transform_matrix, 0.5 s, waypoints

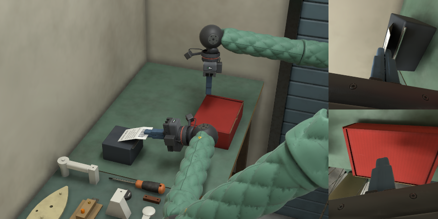R 721 -315 964, -10 19 -98, 46 -86 -21, 0. L 796 -24 911, 95 24 -17, -17 -4 -98, 0. Camera -7 1067 1902, 47 -69 -55, -83 -56 0
right matrix: 0.884 0.456 -0.103 0.721 0.468 -0.864 0.187 -0.315 -0.003 -0.213 -0.977 0.964; gripper: 0.000
left matrix: 0.246 -0.168 0.954 0.796 -0.969 -0.039 0.243 -0.024 -0.004 -0.985 -0.173 0.911; gripper: 0.000

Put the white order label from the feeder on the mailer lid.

right matrix: 0.884 0.457 -0.101 0.721 0.468 -0.864 0.187 -0.315 -0.001 -0.213 -0.977 0.964
left matrix: 0.246 -0.171 0.954 0.741 -0.969 -0.038 0.243 -0.117 -0.005 -0.984 -0.175 0.966
